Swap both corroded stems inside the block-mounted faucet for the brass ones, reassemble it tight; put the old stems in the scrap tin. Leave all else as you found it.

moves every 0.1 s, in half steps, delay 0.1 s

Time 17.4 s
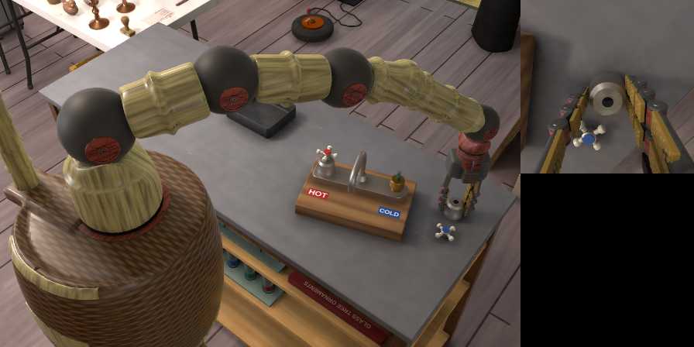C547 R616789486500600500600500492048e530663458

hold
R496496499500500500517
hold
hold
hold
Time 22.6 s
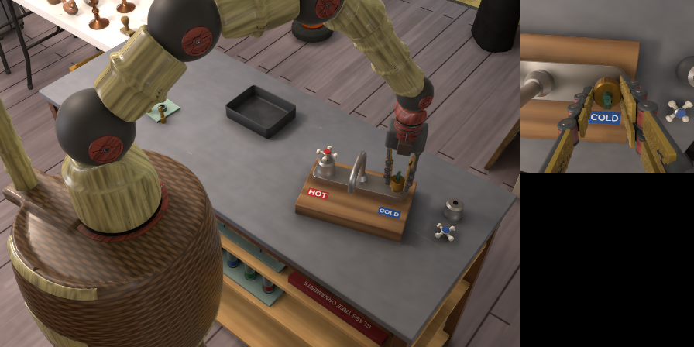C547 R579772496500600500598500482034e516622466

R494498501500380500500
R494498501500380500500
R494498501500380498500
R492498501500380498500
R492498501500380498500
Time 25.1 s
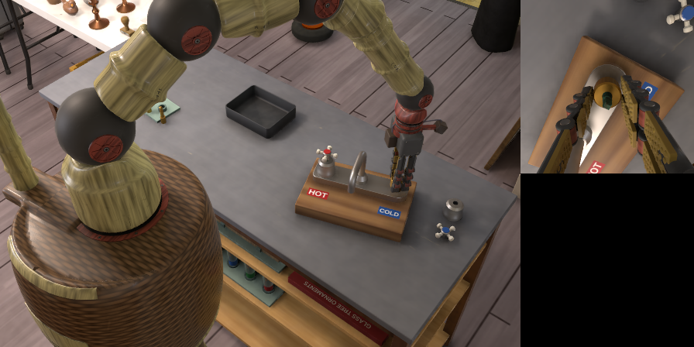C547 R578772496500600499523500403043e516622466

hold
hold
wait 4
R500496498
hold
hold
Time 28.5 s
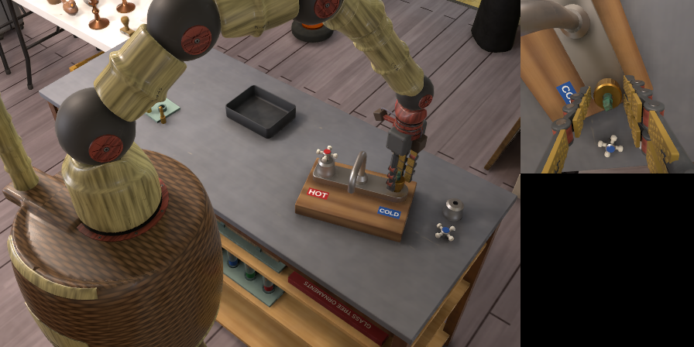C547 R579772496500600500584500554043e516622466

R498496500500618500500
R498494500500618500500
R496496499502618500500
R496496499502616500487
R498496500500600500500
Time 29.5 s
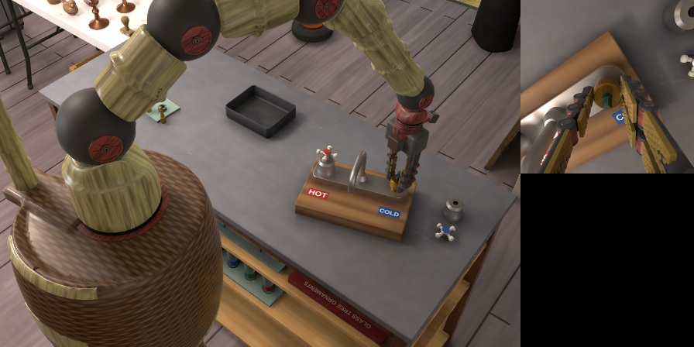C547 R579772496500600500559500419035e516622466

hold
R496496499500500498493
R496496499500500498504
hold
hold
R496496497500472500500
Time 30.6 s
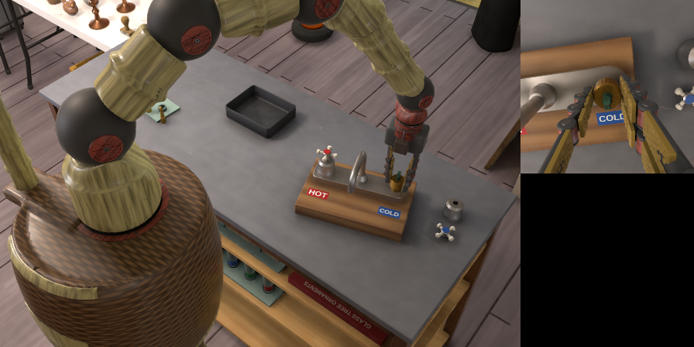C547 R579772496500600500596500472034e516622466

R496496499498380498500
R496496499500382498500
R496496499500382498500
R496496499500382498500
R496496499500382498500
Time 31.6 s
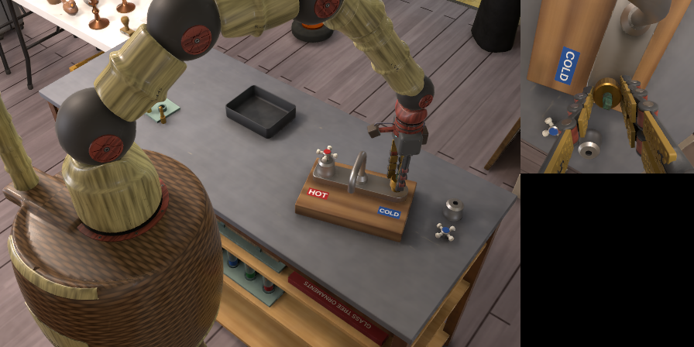C547 R579772496500600500477500597034e516622466

R496496499500380500500
R496496497500380500500
R496496497500382500500
R496496497500382498500
R496496497500380498500
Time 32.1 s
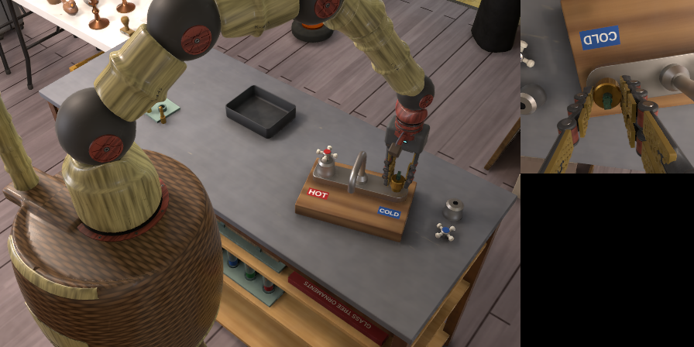C547 R579772496500600500408500539034e516622466

R496496497498380498500
R496496497498382498500
R496496497500382498500
R496496497500382498500
R496496497500380498500
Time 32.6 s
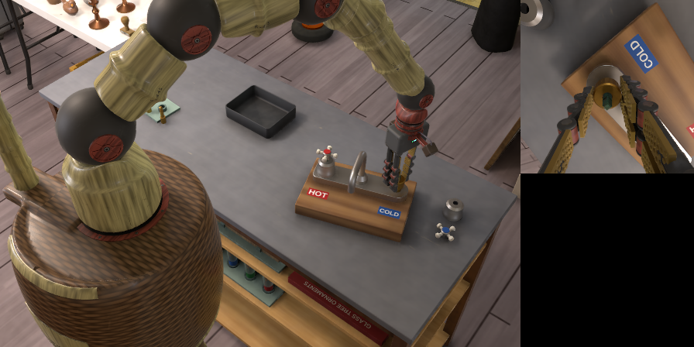C547 R579771496499600500426500432034e516622466

R496496497500380498500
R496496497500384498510
R496496497500400498509
R496496497500422498500
R496496497500454498500
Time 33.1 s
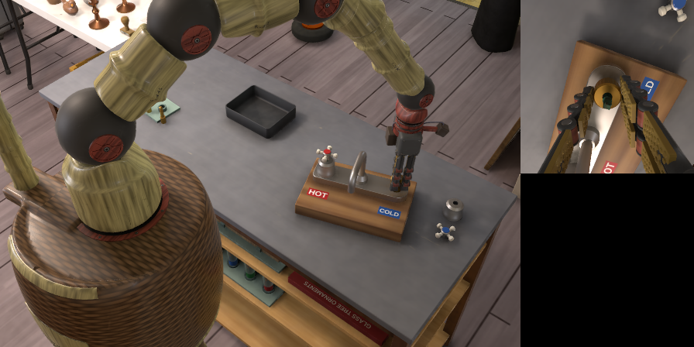C547 R579771496499600500513500401035e516622466

hold
hold
hold
hold
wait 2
R498494500500528500500
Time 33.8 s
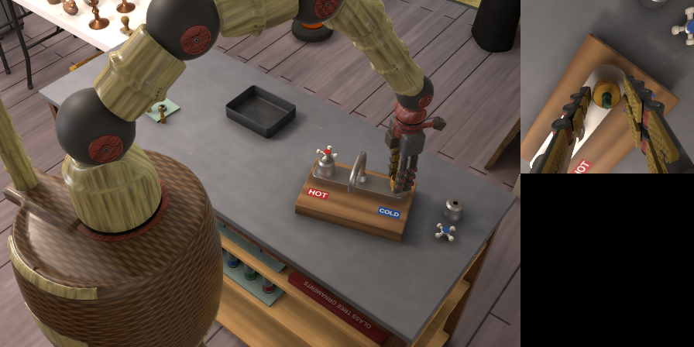C547 R579771496500600500526500404043e516622466

R498496500500558500500
R498496500500588500500
R496496499500606500500
R496496499500616500500
R496496499500618500500
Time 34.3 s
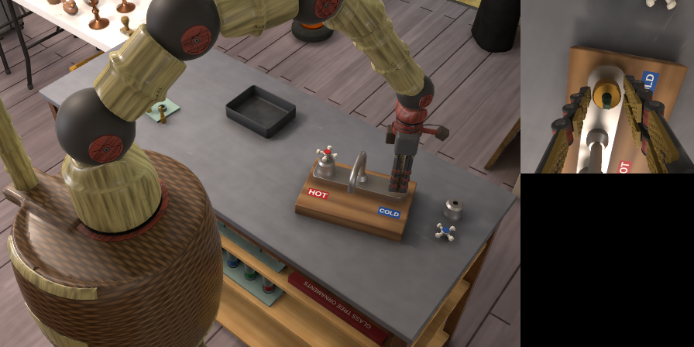C547 R579771496500600500472500404043e516622466

R498496500502620500500
R498496500500620498500
R496496497500618500500
R496496499500618500500
R498496500500618500500
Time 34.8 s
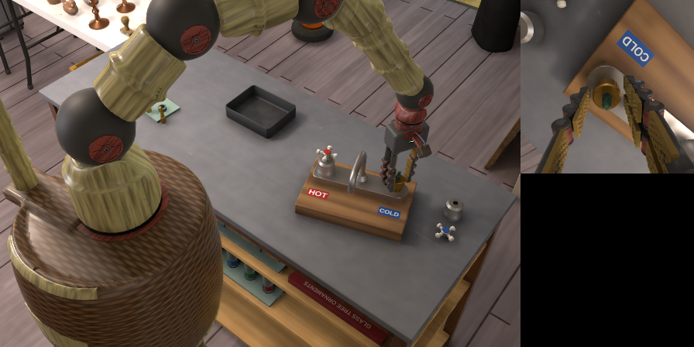C547 R579771496500600500401500486043e516622466

R498496500500618500500
R498496500500620500500
R498496500502620500500
R496496499502618500500
R496496497500618500500
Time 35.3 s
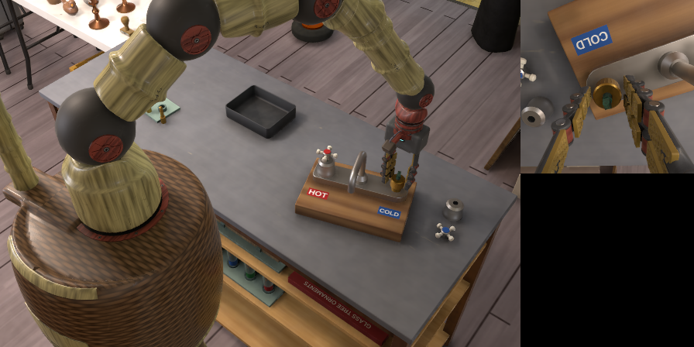C547 R579771496500600500438500578043e516622466

R496494497500618500500
R498496500500618500500
R496496499500620500500
R498496500500620500500
R496496499500618500500
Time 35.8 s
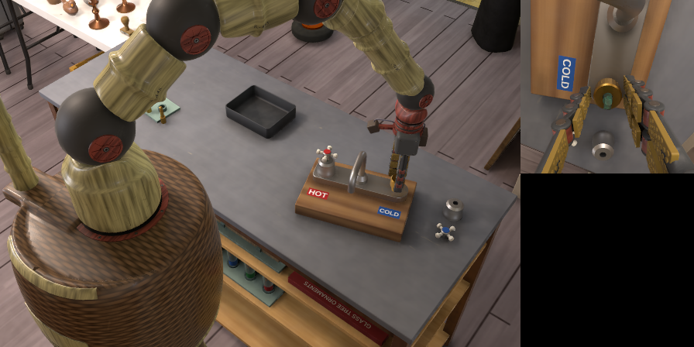C547 R579771496500600500536500593043e516622466

R498496500500618500500
R496496499500618500500
R498496500500620498500
R496496499500620498500
R496496499502618500500
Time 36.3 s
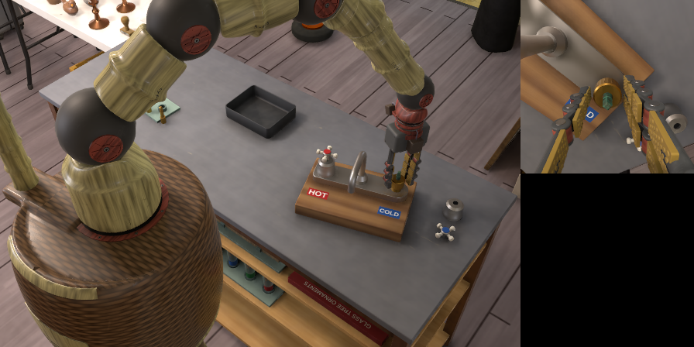C547 R579771496500600500599500515043e516622466

R496496499502618500500
R498496498500616500486
R498496500500600500500
R498496500500578500500
R496496499500546498500
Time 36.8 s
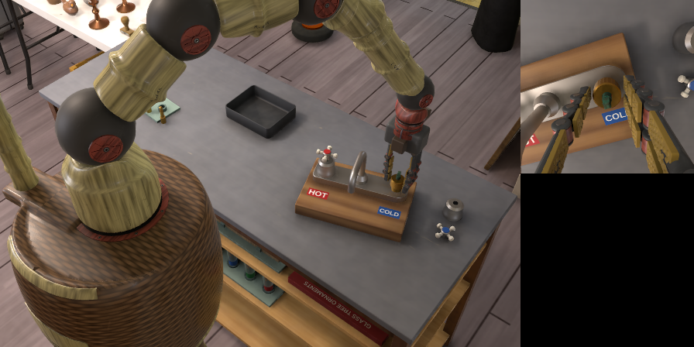C547 R579771496500600500570500428043e516622466

hold
hold
hold
hold
R498494500500500500494
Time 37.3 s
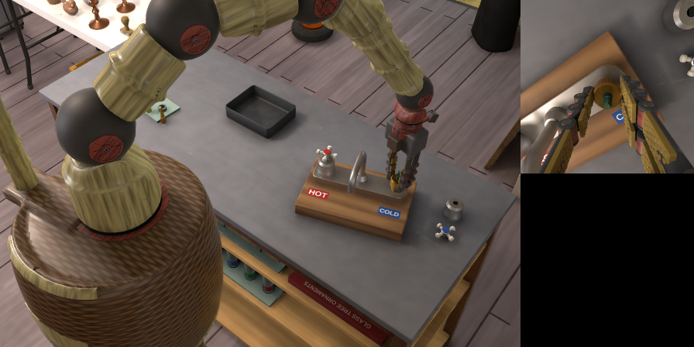C547 R579771496500600500559500419034e516622466

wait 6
R498494500500472500500
R498494500500440500500
R498492500500412500500
R498492500500394500500
R498492500498384500500
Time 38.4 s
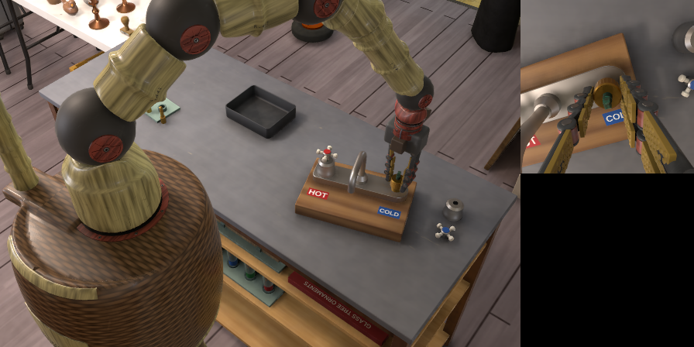C547 R579771496500600500588500453034e516622466

R498492500498382500500
R498492500500380500500
R498492500500380500500
R496492499500382498500
R496492499500382498500
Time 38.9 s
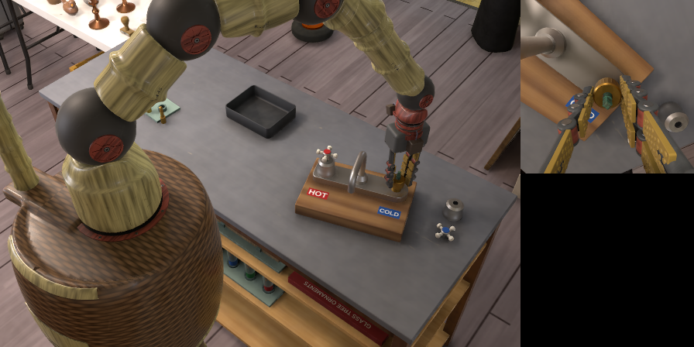C547 R579771496500600500585500553034e516622466

R496492499498380500500
R496492499500380498500
R496492499500382498500
R496492499500382498500
R496492499500382498500
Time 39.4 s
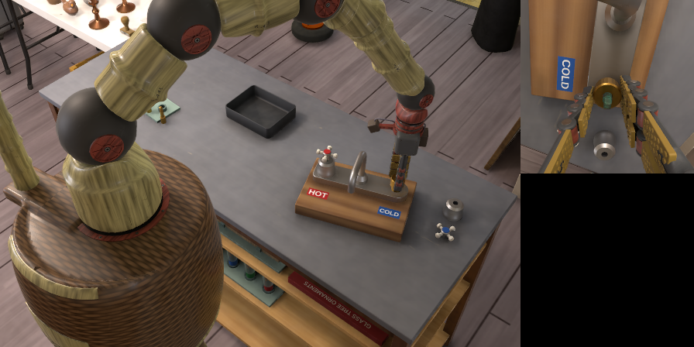C547 R579771496500600500498500600034e516622466

R496492499500380498500
R496492499500380500500
R496492499498382500500
R496492497498382498500
R496492497500382498500
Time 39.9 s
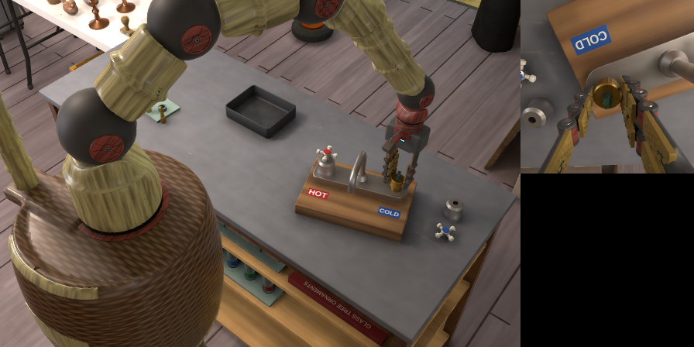C547 R579771496500600500418500557034e516622466

R496492497498380498500
R496492497498380498500
R496490497500382498500
R496490497500382498500
R496490497500380498500
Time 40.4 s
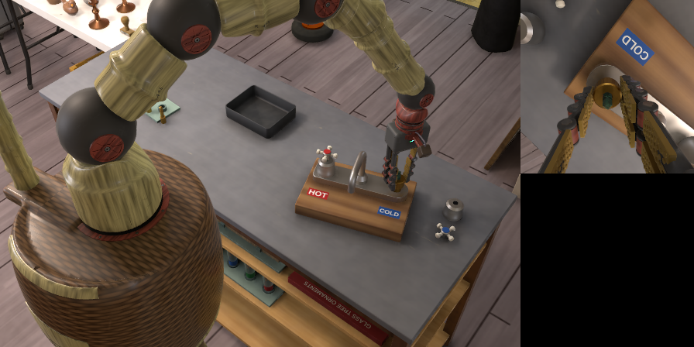C547 R579771496499600500414499449034e516622466

R496488497500380498500
R496488497500382498500
R496488497500384498500
R498488498500400498500
R498488498500420498500
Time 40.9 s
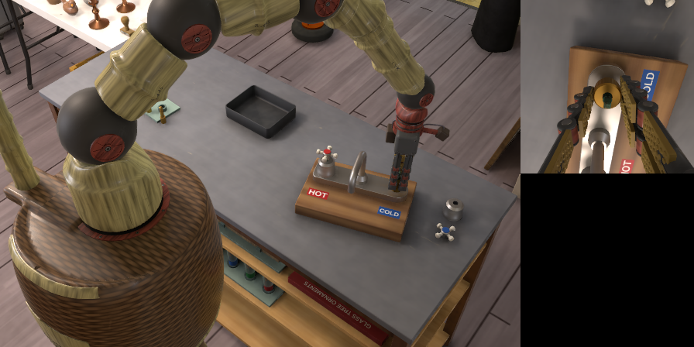C547 R579771496499600500499500400034e516622466

R498488498500454498500
hold
hold
hold
R496496499500500500500
hold
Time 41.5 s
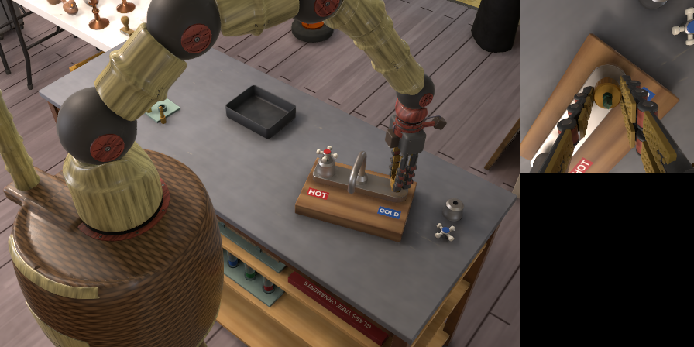C547 R579771496500600500527500404034e516622466

hold
hold
R496496497500500500510
R496496497500500500509
hold
hold
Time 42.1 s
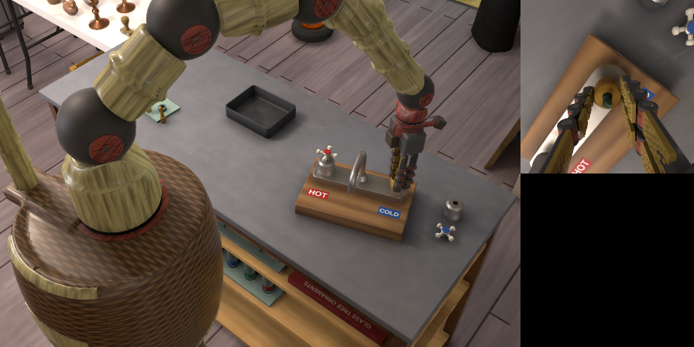C547 R579771496499600499527500404036e516622466

hold
hold
R498494502500512498500
R498490502502536498500
R498488500502566498500
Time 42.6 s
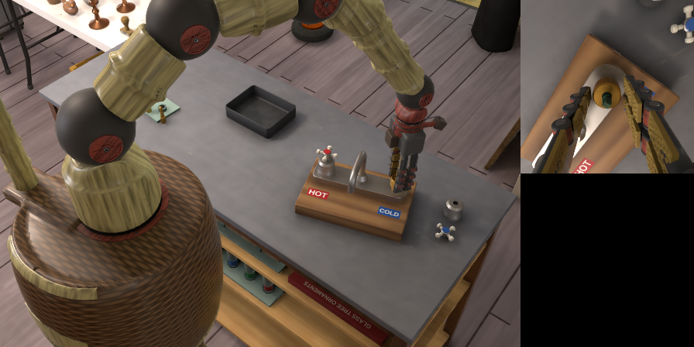C547 R579771496500600500517500401043e516621466

R498492498500592500500
R498496498500610500500
R498498500500616500500
R498496500500618500500
R496496499500618500500
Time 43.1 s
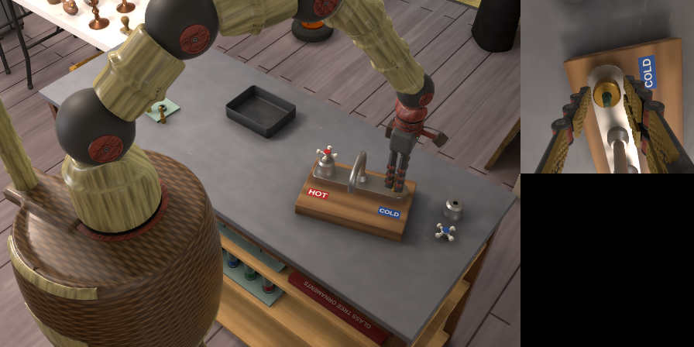C547 R579770496500600500432500427043e516621466

R496496499500618500500
R496496499502618500500
R498496500502618500500
R498496498500618500500
R498496498500618500500
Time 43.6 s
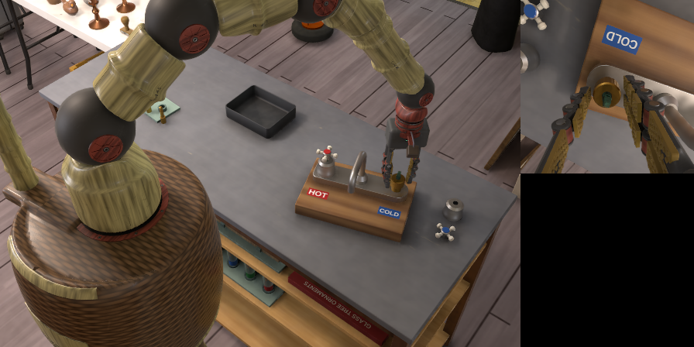C547 R579770496500600500402500522043e516621466

R496496499500618500500
R496496499500618500500
R496498499500616500500
R498498500500616500500
R498496500502618500500
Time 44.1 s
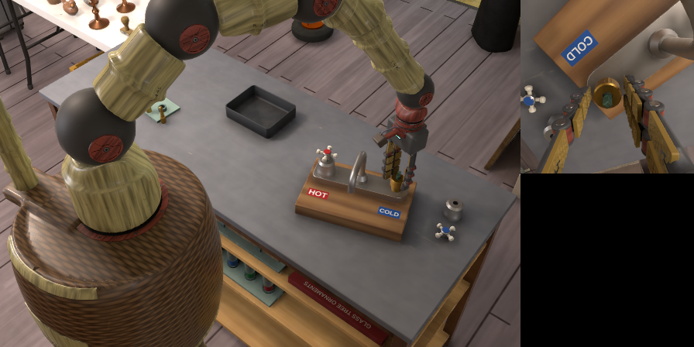C547 R579771496500600500468500595043e516622466

R498496500502618500500
R496496497500618500500
R496496499500618500500
R496496499500618500500
R496496499500610500486
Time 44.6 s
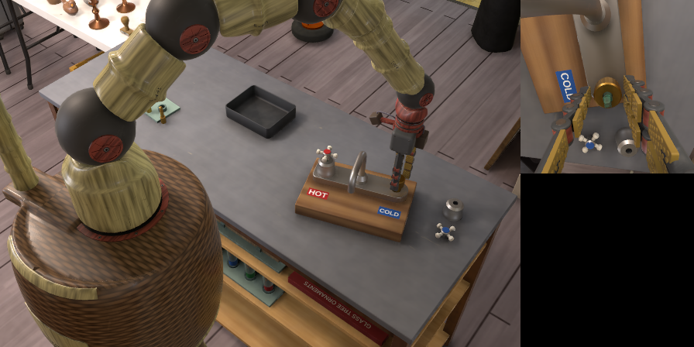C547 R579770496500600500565500576043e516622466

R498496500500594500500
R498496500500568498500
R496496499500536500500
R496496499500512500500
hold
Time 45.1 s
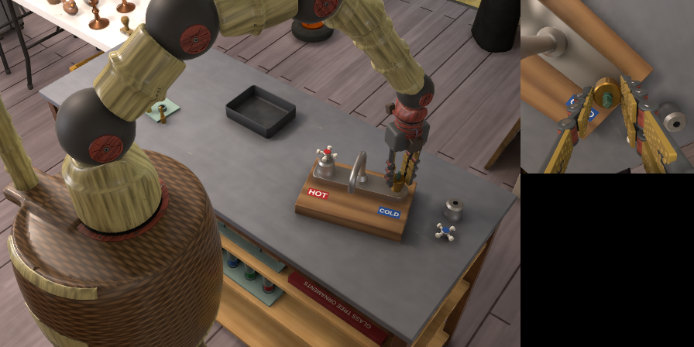C547 R579771496500600500594500534035e516622466

hold
R496494499500500500493
R496494499500500500504
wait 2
R496494499500472500500
R496494499500442500500
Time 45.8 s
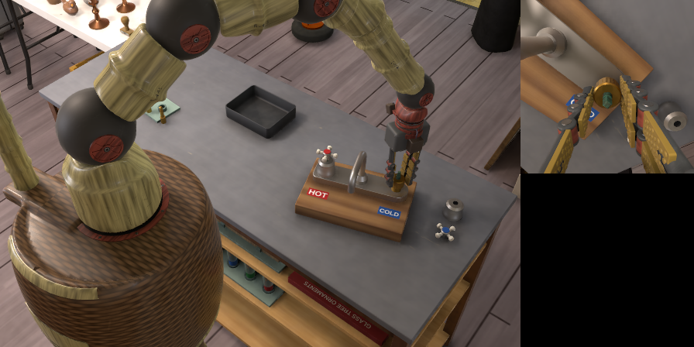C547 R579771496500600500594500535034e516622466

R496494499500412500500
R496494499500394500500
R496494499500384500500
R496494499500384500500
R496494499500384500500
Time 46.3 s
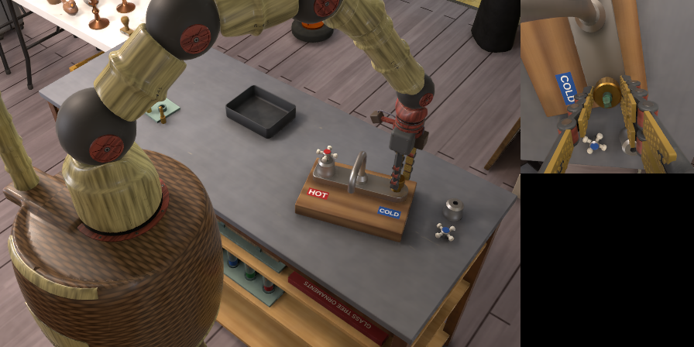C547 R579771496500600500535500594034e516621466

R496494499500382500500
R496494499500382500500
R496494499500382500500
R496494499500382500500
R496494499500382498500
